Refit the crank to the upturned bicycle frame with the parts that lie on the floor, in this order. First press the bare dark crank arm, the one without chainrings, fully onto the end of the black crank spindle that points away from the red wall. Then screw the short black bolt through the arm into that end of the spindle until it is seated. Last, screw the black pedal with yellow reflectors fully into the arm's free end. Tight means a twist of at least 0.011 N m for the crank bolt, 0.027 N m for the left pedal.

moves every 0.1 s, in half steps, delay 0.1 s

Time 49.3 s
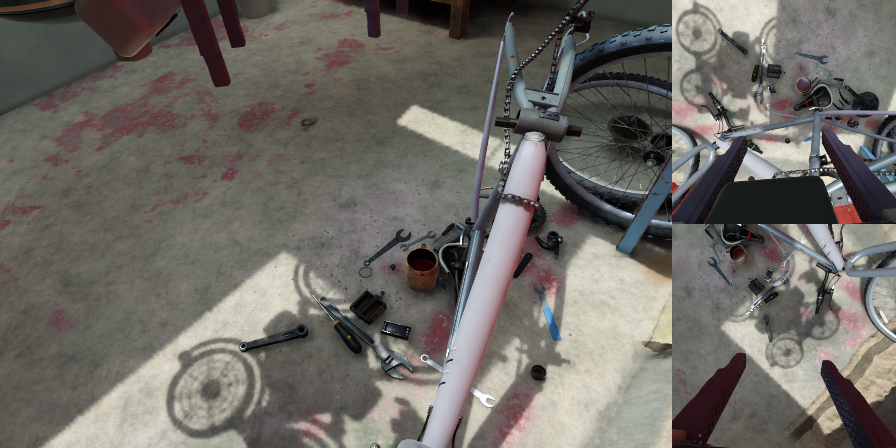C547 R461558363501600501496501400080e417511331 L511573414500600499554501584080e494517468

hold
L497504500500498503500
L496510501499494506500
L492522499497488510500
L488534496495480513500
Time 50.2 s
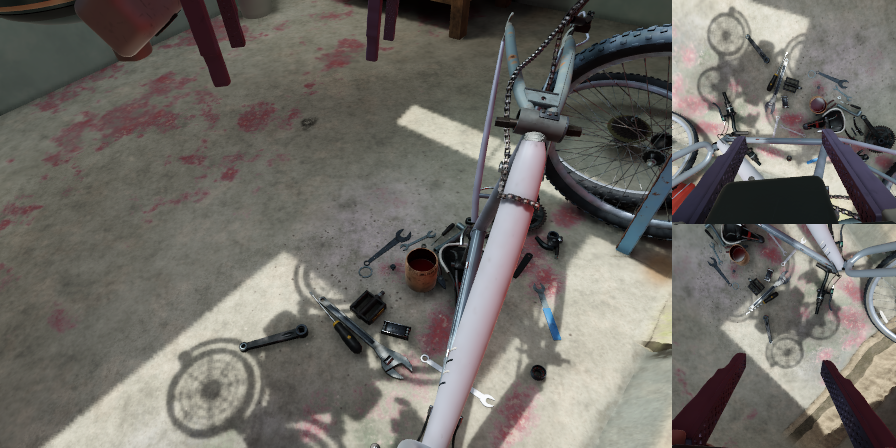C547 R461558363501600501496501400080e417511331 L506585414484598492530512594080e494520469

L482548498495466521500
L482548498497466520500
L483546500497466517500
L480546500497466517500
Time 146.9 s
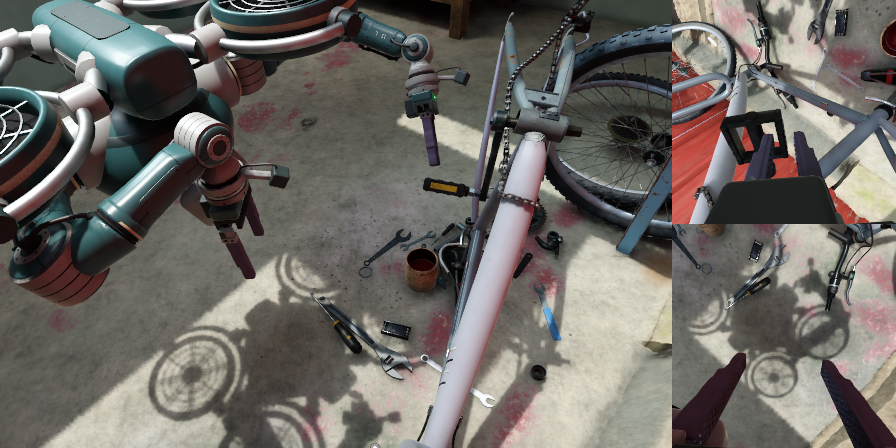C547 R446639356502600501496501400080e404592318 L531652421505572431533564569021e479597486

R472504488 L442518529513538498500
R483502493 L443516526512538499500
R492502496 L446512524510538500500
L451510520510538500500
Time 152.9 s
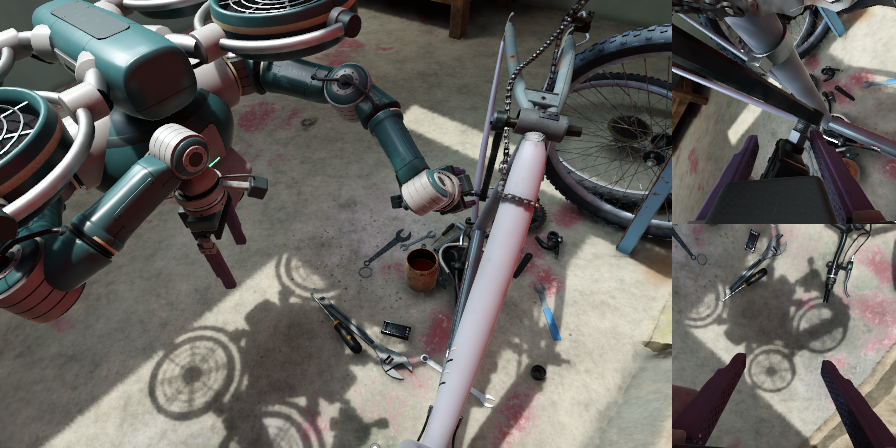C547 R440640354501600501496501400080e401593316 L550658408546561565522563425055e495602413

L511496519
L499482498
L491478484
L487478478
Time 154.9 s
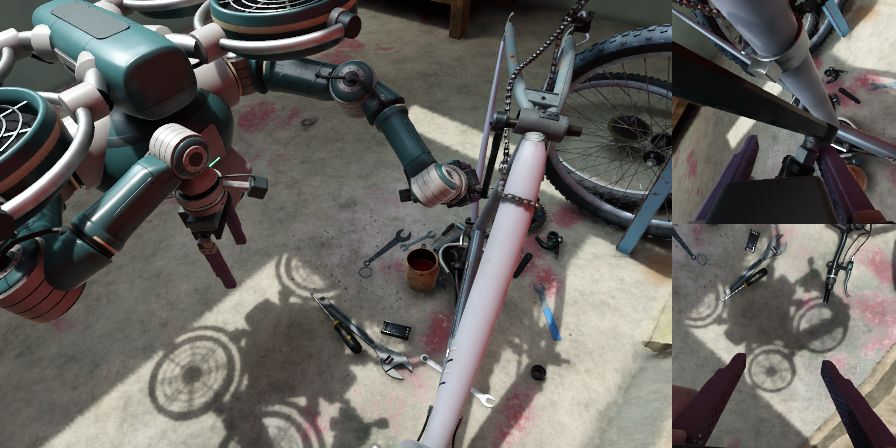C547 R440640354501600501496501400080e401593316 L552658411547561564522562425055e496600415

L484478477
L484480477
L485480479
L485480479
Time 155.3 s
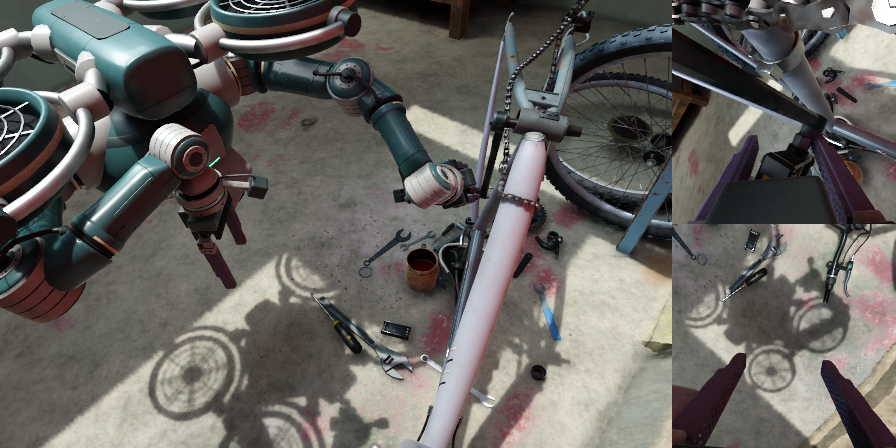C547 R440640354501600501496501400080e401593316 L549654406547561564522562425055e495598413

L485482479
L489496481
L496510488
L509526509
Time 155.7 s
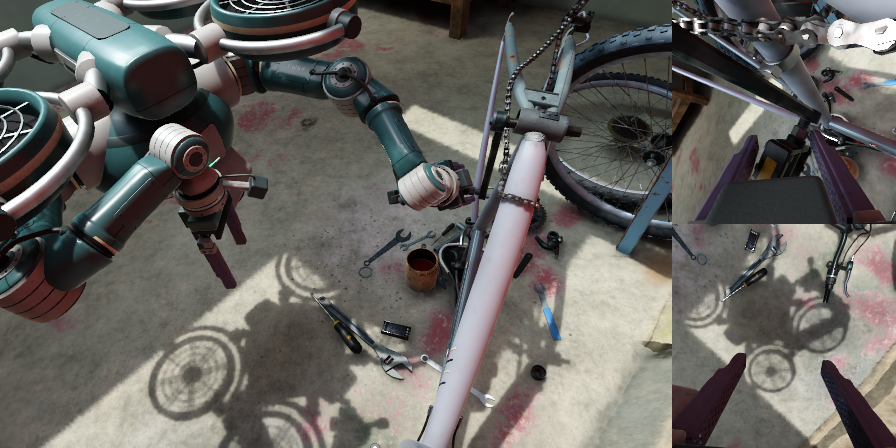C547 R440640354501600501496501400080e401593316 L546651402547561564522562425055e493598410

L522538531
L530542545
L530536545
L522516531
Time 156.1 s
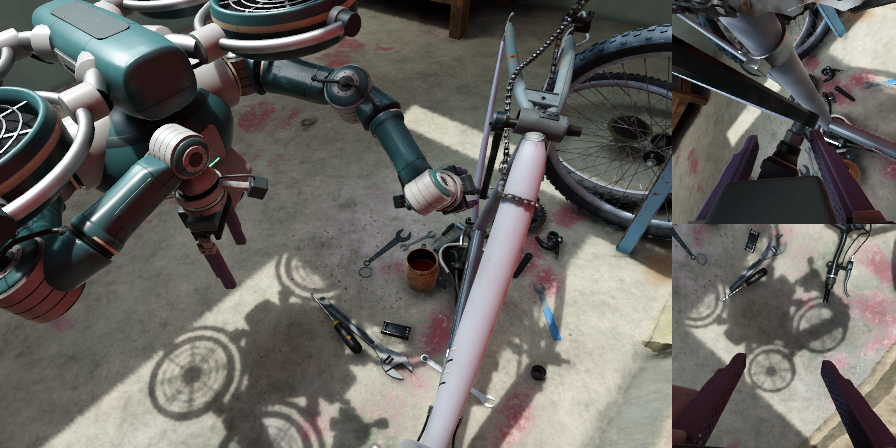C547 R440640354501600501496501400080e401593316 L550659409546561565522562425055e495602413

L510494515
L498482497
L490478485
L485478479
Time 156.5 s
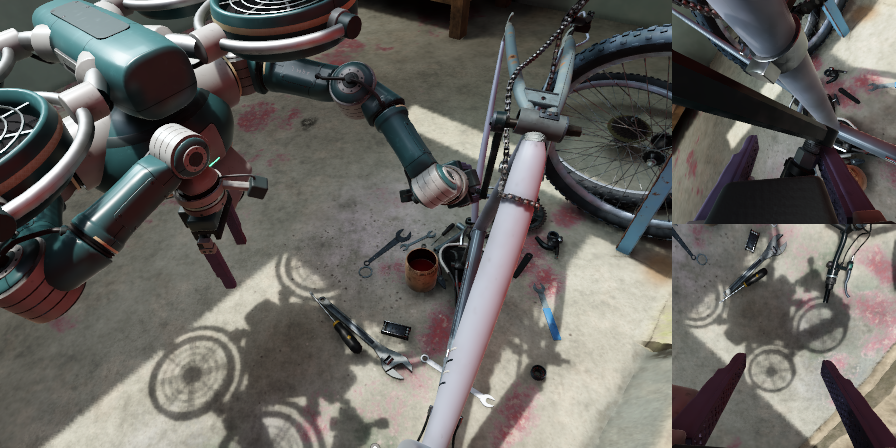C547 R440640354501600501496501400080e401593316 L552658411547561564522562425055e496600415

L484480477
L484478477
L485480479
L485480479
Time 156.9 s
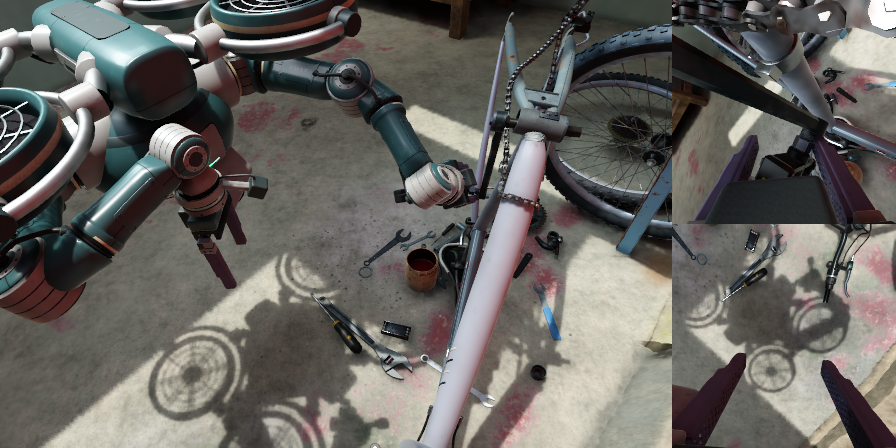C547 R440640354501600501496501400080e401593316 L549653406547561564522562425055e495598413

L485482479
L489494481
L495512489
L508528511
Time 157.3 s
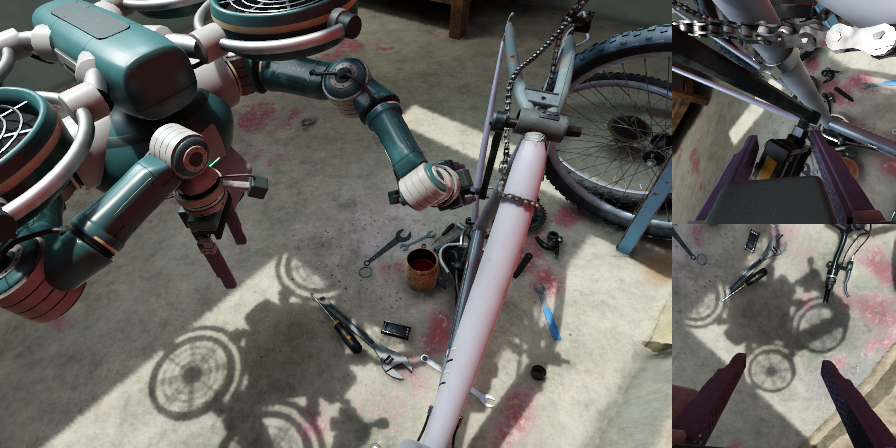C547 R440640354501600501496501400080e401593316 L546651402547561564522562425055e493598410

L522538531
L531540544
L530536542
L522516531
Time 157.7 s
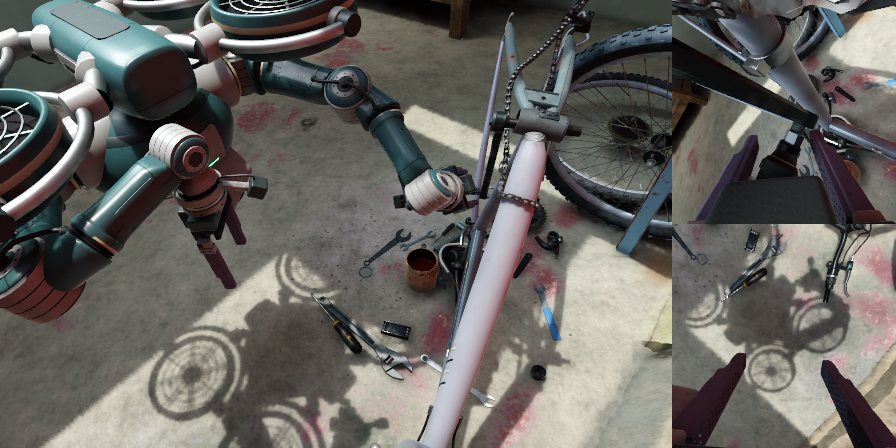C547 R440640354501600501496501400080e401593316 L551659409546561565523563425055e495602413

L510494517
L498482497
L490480485
L485480479
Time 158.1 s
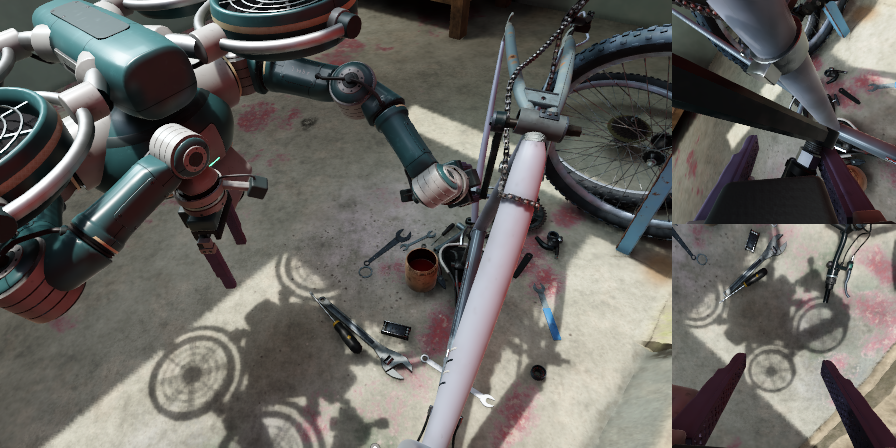C547 R440640354501600501496501400080e401593316 L552658411547561564522562425055e496600415

L485478476
L485478479
L485480479
L485478479
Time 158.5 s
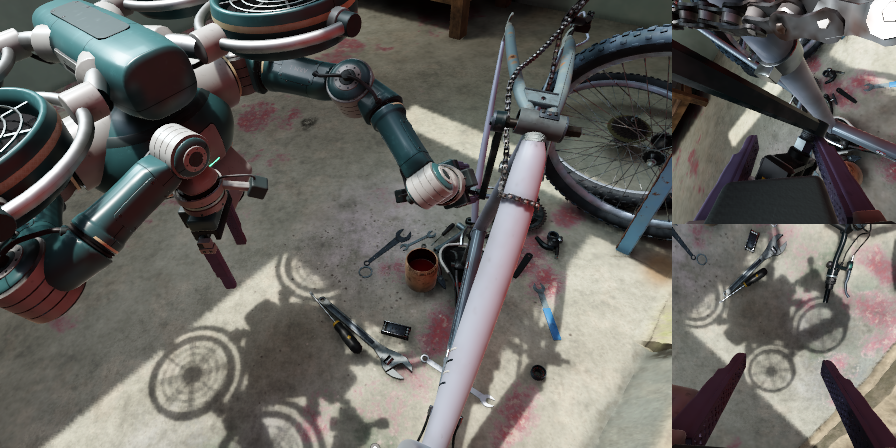C547 R440640354501600501496501400080e401593316 L549654406547561564522562425055e495598412

L485482479
L487496482
L492510486
L497512492
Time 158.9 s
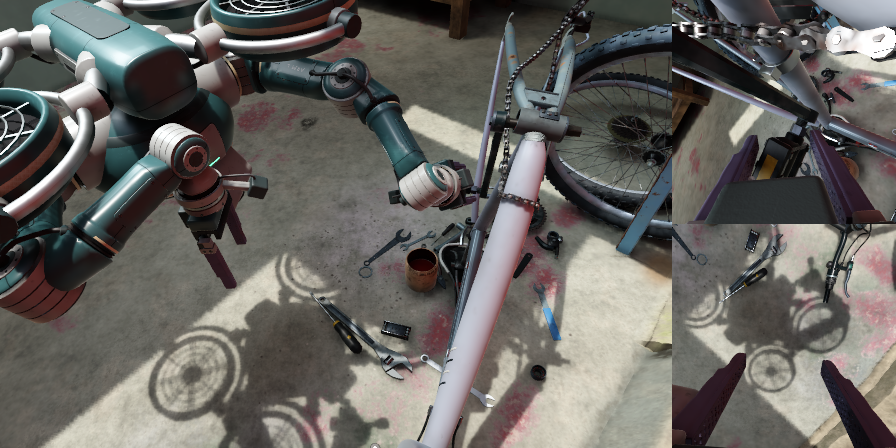C547 R440640354501600501496501400080e401593316 L546651402547561564522562425055e493598410

L498506497
hold
hold
hold
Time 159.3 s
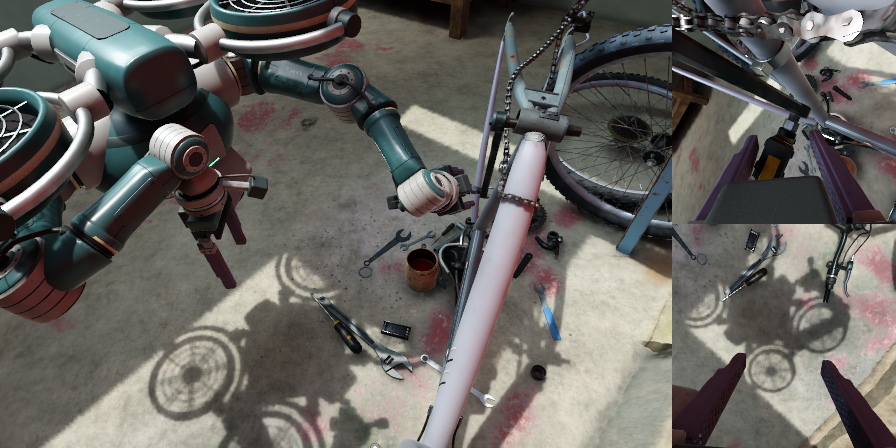C547 R440640354501600501496501400080e401593316 L546652402547561564522562425055e493598409

hold
L513512518506502498500
L527526537513502494500
L532532548515502494500
L529528544515502494500
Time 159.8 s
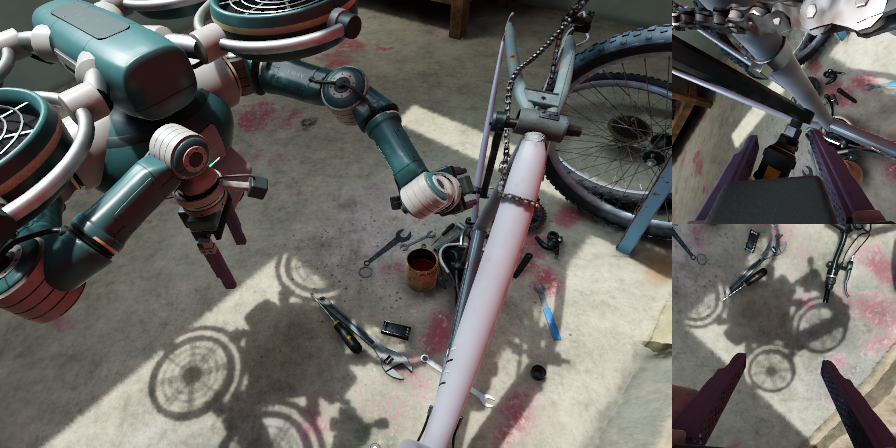C547 R440640354501600501496501400080e401593316 L550656406549556567524566429055e493603410

L520508532509502496500
L509488516
L497478495
L485478479
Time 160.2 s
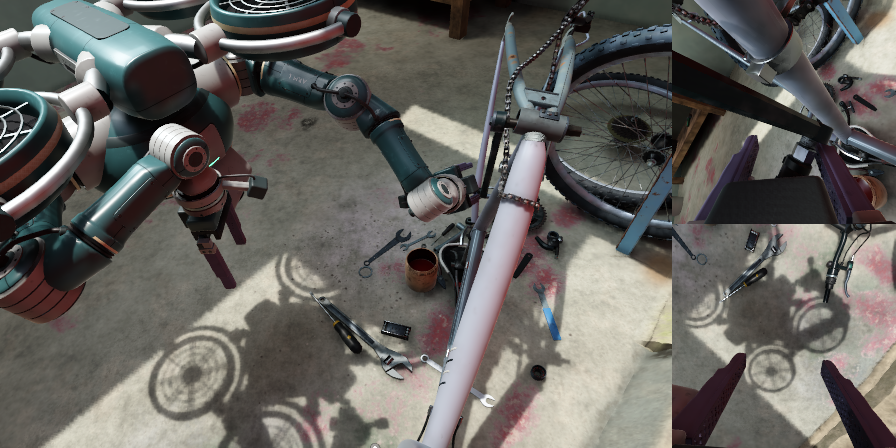C547 R440640354501600501496501400080e401593316 L553657412550551570524569432055e494603412

L480478468
L480476468
L478476469
L480480472
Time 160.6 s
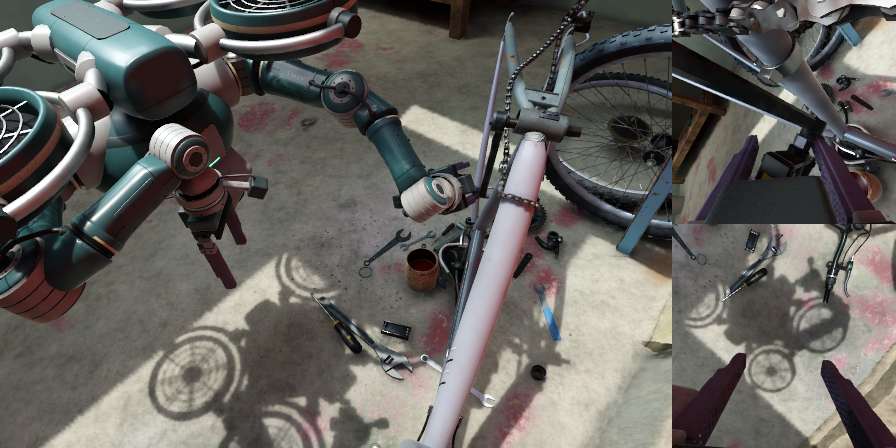C547 R440640354501600501496501400080e401593316 L549652406550551570524569432055e492601408

L487494478
L496510488
L511526509
L523534533
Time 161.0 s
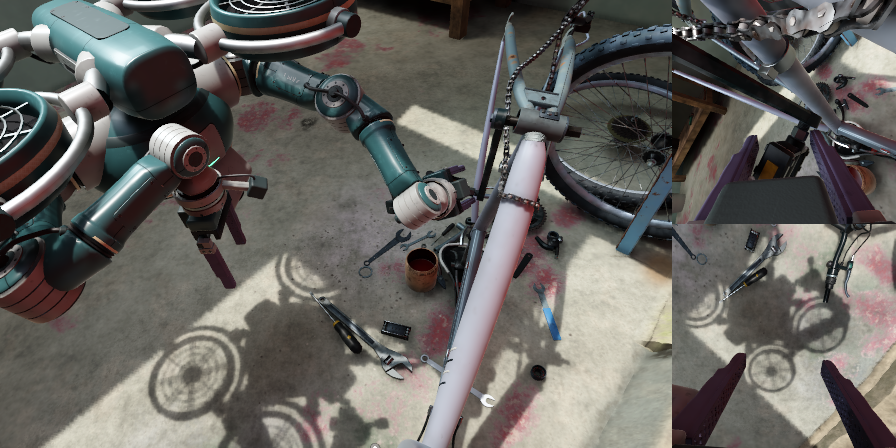C547 R440640354501600501496501400080e401593316 L547652402550551570524569432055e490602406

L531534547
L530530545
L522518534
L508494519
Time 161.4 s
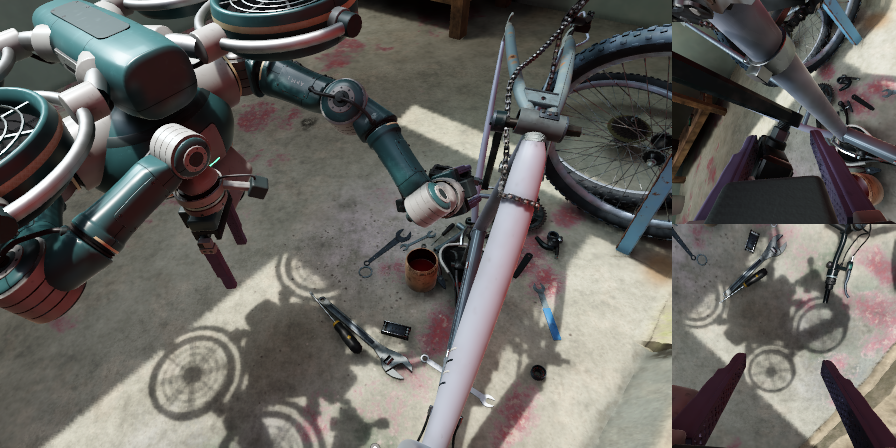C547 R440640354501600501496501400080e401593316 L553657411550550571525570433056e492605410

L499488498
L490480483
L482478471
L478478466
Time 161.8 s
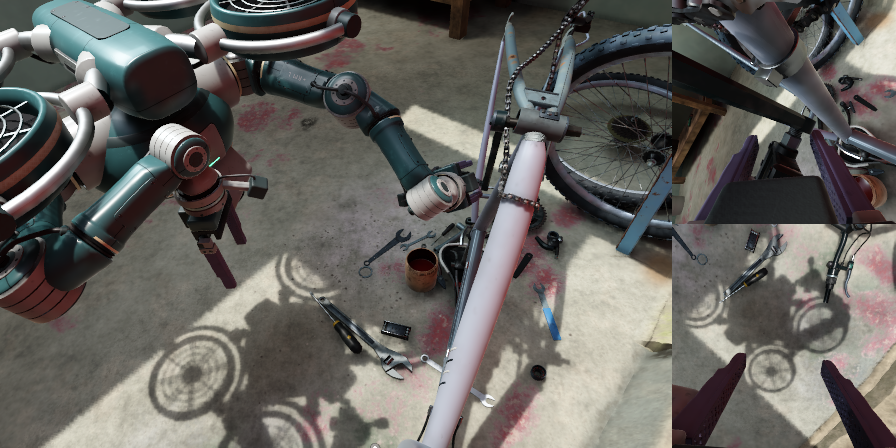C547 R440640354501600501496501400080e401593316 L551654409550551570524569432055e493602410

L478478466
L479480471
L485496479
L496510488
